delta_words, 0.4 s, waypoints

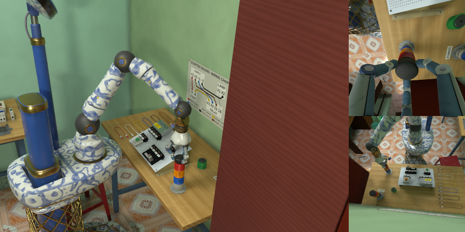R 65 898 1264, 0 100 0, 100 0 -9, 44, tips 0 -30 146, 26 14 146, -26 15 146. Base. Camera 1862, 2 47 88, 100 -4 0

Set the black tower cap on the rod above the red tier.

R right 0 cw 49 close 15t500511496i486491494m514491494 B500500500
